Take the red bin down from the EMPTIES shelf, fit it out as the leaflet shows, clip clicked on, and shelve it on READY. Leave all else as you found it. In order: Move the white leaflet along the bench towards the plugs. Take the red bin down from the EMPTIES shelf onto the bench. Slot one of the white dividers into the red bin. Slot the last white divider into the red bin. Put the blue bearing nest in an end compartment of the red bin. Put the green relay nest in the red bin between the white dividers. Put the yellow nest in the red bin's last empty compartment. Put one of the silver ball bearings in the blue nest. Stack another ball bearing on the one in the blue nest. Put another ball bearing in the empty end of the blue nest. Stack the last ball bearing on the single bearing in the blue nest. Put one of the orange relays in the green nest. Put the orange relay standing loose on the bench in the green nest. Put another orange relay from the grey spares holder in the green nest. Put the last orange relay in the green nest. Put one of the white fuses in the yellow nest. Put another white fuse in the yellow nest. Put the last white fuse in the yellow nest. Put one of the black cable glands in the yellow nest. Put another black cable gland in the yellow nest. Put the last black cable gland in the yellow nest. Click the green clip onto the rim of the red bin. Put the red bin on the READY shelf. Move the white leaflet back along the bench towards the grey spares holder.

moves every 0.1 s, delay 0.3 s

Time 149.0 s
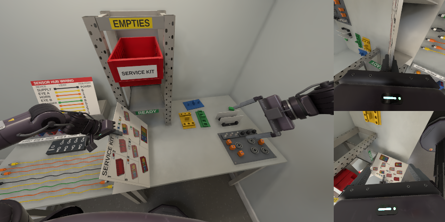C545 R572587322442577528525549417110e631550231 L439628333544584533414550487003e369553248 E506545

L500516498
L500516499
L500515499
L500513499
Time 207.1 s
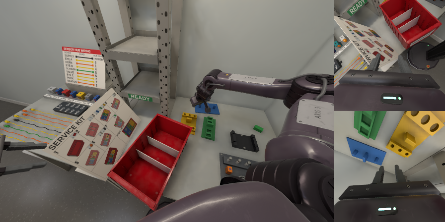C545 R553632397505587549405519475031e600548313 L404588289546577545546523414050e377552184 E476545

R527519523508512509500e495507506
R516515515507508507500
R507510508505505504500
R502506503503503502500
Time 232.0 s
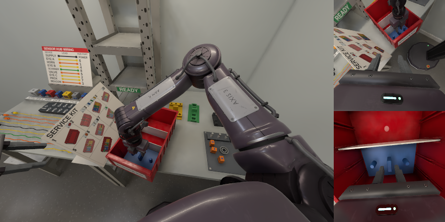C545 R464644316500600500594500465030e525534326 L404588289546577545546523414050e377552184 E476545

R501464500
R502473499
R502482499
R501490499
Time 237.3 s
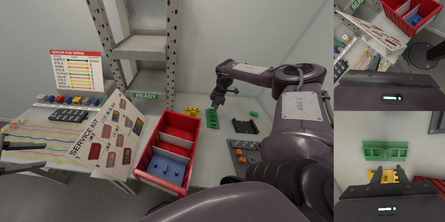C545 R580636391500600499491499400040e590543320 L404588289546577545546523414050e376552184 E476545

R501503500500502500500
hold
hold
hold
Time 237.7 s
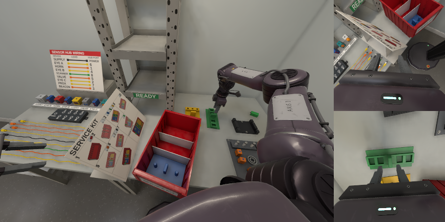C545 R585642393500600500482500402040e587548322 L404588289546577545546523414050e376552184 E476545

hold
hold
hold
R499498498
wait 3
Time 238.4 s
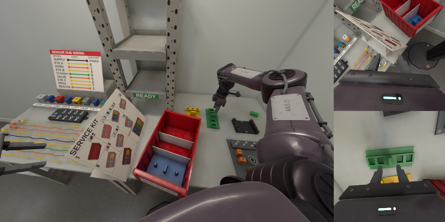C545 R585642393500600499482499402040e587549322 L404588289546577545546523414050e377552184 E476545

R500512497501499500500
R501525496
R502527496
R500522498
R499518498e495517504
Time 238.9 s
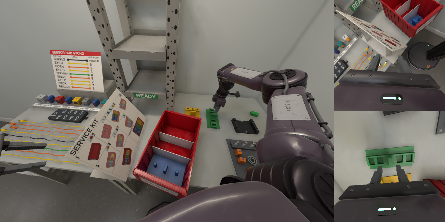C545 R585644393500600500483500402040e587549322 L404588289546577545546523414050e377552184 E476545

R500515498500500500460e494518504
R501511498
R500505499
R500502499
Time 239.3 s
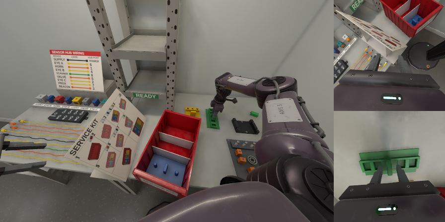C545 R585654393500600500483500401040e586556323 L404588289546577545546523414050e376552184 E476545

hold
hold
hold
hold
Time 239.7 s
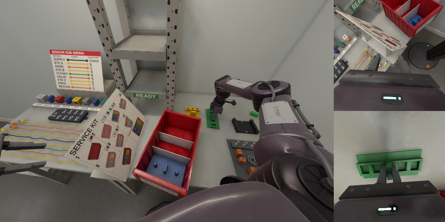C545 R585658393500600500483500402014e585558324 L404588289546577545546523414050e377552184 E476545

hold
R500477498
R499455498500499500500
R495444494500496500500
R490444489500492500500
R480449481500487500500
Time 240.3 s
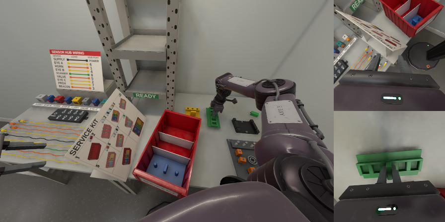C545 R585651392500600500483500401014e586556322 L404588289546577545546523414050e376552184 E476545

R470457474500483500500
R464465468500480500500e513483487
R460473465499480500500e508480489
R457479462499480500500e505481491
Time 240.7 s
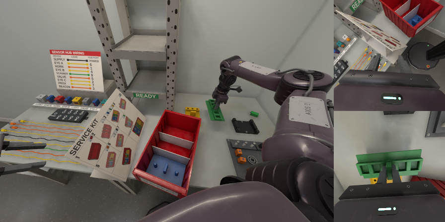C545 R579629387500600501499501400014e594547317 L404588289546577545546523414050e376552184 E476545

R456484461499480500500e502484494
R455488460499480500500e498487498
R455491460499479500500e496491501
R454493460500479500500e493491504
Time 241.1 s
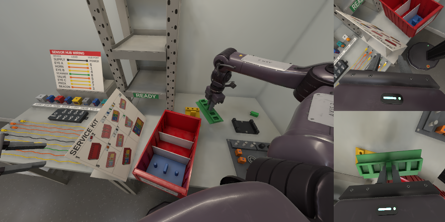C545 R561618372500600501529501404014e600540311 L404588289546577545546523414050e376552184 E476545

R454495460500480501500e488489507
R454497460499480501500
R454499460499479500500
R454502459499478500500
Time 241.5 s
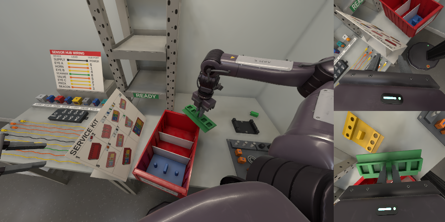C545 R541615355501600501557501418014e599535310 L404588289546577545546523414050e377552184 E476545

R455504460499478501500e471487515
R461506465499479501500e469488514
R468506471500482500500e470491513
R478506479500486500500e477497511
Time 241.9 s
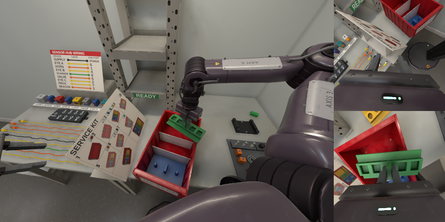C545 R521615338501600501580500441014e591530316 L404588289546577545546523414050e377552184 E476545

R487506488499490501500e486500507
R495504494499494501500e492499503
R499502497500497500500
hold
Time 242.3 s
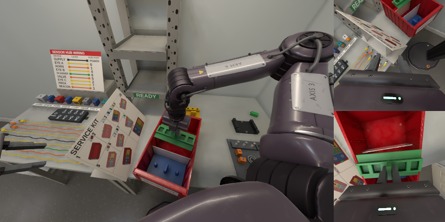C545 R509618327501600501593499463014e579527321 L404588289546577545546523414050e377552184 E476545

hold
hold
hold
hold
R502500500
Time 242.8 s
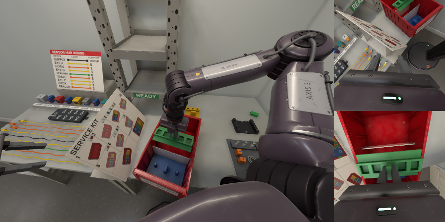C545 R508619326501600500594499466014e577526322 L404588289546577545546523414050e377552184 E476545

hold
R502499500
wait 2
R502511500
R502523501
R501527501500499501500
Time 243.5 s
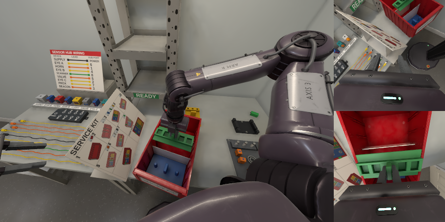C545 R508619326501600500594499466014e577526322 L404588289546577545546523414050e377552184 E476545

R501527500
R501528499
R501529499e490511507
R502528499
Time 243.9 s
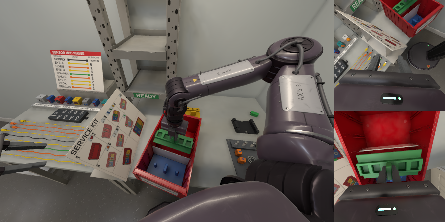C545 R508628327501600500594499467014e576530324 L404588289546577545546523414050e377552184 E476545

R501528499e494519507
R501527500e496524506
R501525500e497524505
R501519499e498520503
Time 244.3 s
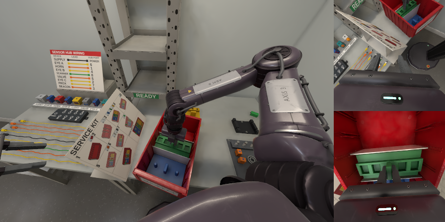C545 R508641327500600500594500467014e573536327 L404588289546577545546523414050e377552184 E476545

R501514499e499516502
R501512499
R501511499
R501507499
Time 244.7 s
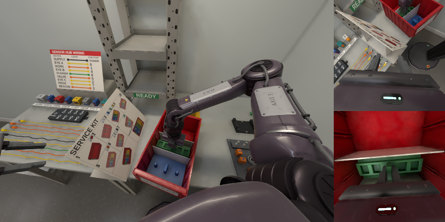C545 R508652327500600500594500467014e572545329 L404587289546577545546523414050e377552184 E476545

hold
hold
R501500499500500500516
hold
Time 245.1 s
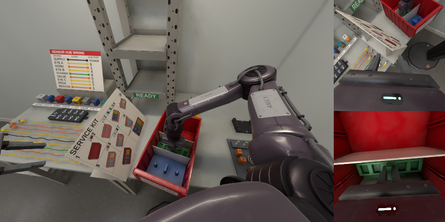C545 R508657327500600500594500467014e571549329 L404587289546577545546523414050e377552184 E476545

hold
hold
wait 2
R502487500
R501465500
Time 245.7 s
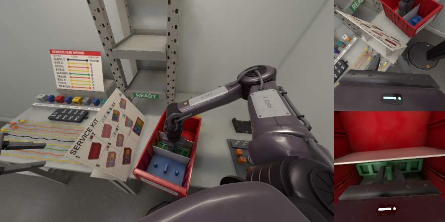C545 R508657327500600500594500467030e571549330 L404587289546577545546523414050e377552184 E476545

R503450504500504500500
R509448512500511500500e517476490
R516453525500518500510
R523463538500522500500
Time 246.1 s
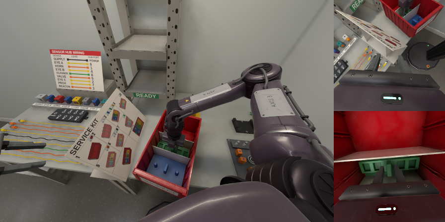C545 R508649327500600500594500467030e573545328 L404587289546577545546523414050e377552184 E476545

R528474547499525500500e515487489
R530481551499525500500e509488492
R531485551500525500500e506495495
R531489551501525499500
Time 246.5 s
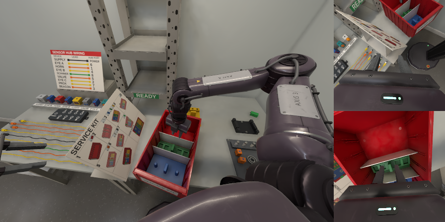C545 R514630338500600501584500445030e583538324 L404588289546576545546523414050e377552185 E476545

R531493551501524499500
R531496552500525500500
R531500552500525500500
R531505553501526499500
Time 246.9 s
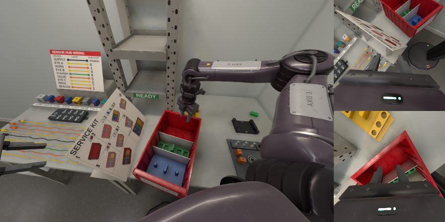C545 R527623361500600500556500417040e586535320 L404588289546577545546523414050e377552184 E476545

R529514549501526499500
R525525543501526500500
R518532531501521500500
R509534514501511499500
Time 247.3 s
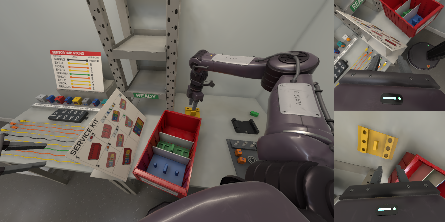C545 R541623385500600499520499402040e580537324 L404588289546577545546523414050e377552184 E476545

R502529503
R500519498501500500500
R500510497
R500505498
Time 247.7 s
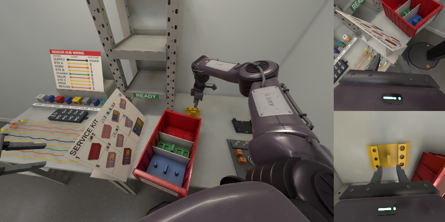C545 R549636398500600499490499400040e569546329 L404588289546577545546523414050e377552183 E476545

hold
hold
hold
hold
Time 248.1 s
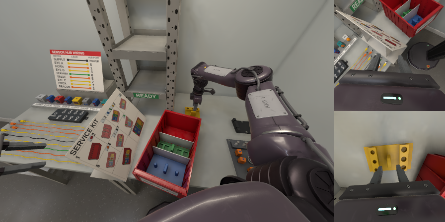C545 R549642399500600500490500400040e569549330 L404588289546577545546523414050e377552184 E476545

hold
hold
R500499498
hold
R500499498
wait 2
R502512499
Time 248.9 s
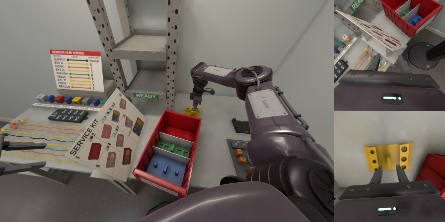C545 R549642398500600500490500400040e569549330 L404588289546577545546523414050e377552184 E476545

R503525499500501500500
R502527499
R501522499500500500500
R500518498
R500515498500500500460
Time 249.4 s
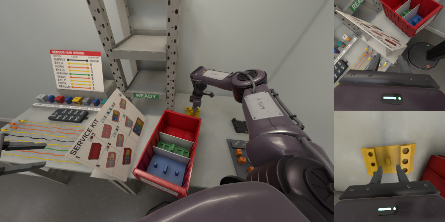C545 R549649399500600500489500401040e568553330 L404588289546577545546523414050e377552184 E476545

R501510498
R500505499
R500502499
hold
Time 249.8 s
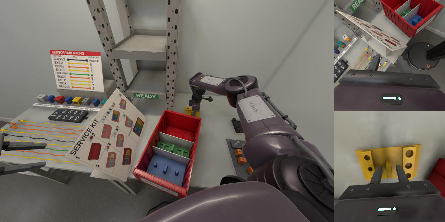C545 R549657398500600499489499401040e565558331 L404588289546577545546523414050e377552184 E476545

hold
hold
hold
hold
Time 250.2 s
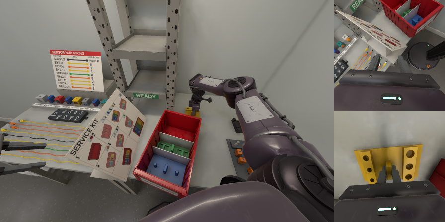C545 R549658399500600500489500401014e564559331 L404588289546577545546523414050e377552184 E476545

R501477498
R501455498
R500446498e505469498
R500447497500499500500e501472498
R501445498500493500500
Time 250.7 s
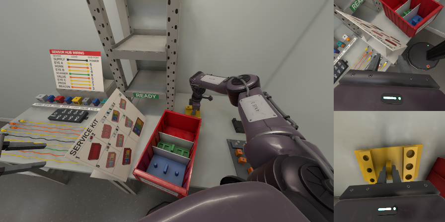C545 R549652398500600500489500401014e566557330 L404588288546577545546523414050e377552183 E476545

R500445496500486500500
R494451484500476500500
R487459469500468500500
R481471458499465500500
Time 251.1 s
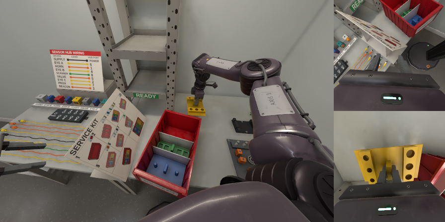C545 R549628398500600500497500400014e570544329 L404588289546577545546523414050e377552184 E476545

R477482453499465500500e518482486
R473492450500465500500e515483487
R470499449499466500500e511490490
R468504450499467501500e505496495
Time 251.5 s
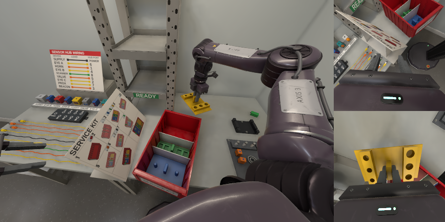C545 R543613384500600500544500410014e579533323 L404588289546577545546523414050e377552184 E476545

R467508453499469501500
R468510460499474501500
R472512470500480500500
R479511483500489500500
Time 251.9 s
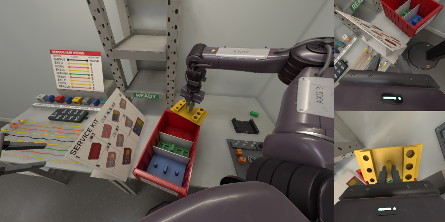C545 R529613363500600500583500444014e586528318 L404588289546577545546523414050e377552184 E476545

R485507493499495501500
R492504497
R497502499
hold
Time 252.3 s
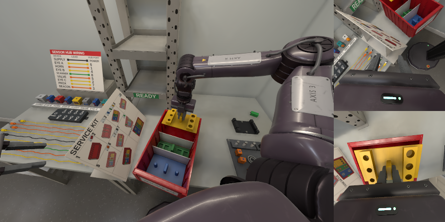C545 R518618352501600500594499466014e583528320 L404588289546577545546523414050e377552184 E476545

hold
hold
R501511499
R502523499501501500500
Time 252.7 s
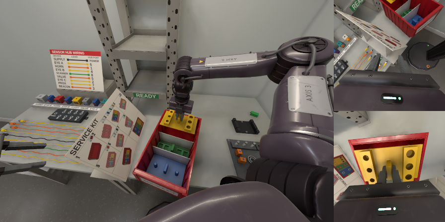C545 R517619352500600499594500467014e581529321 L404588289546577545546523414050e377552184 E476545

R502527500e494508506
R502527500500500500500e493507506
R501528499
R501529498e495517507
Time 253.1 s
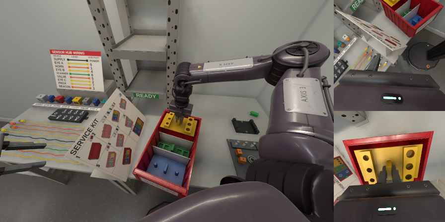C545 R517626352500600500594500466014e580531322 L404588289546577545546523414050e377552184 E476545

R501528499e496521507
R501528499e496519506
R501528500e494519506
R501525499e495521505
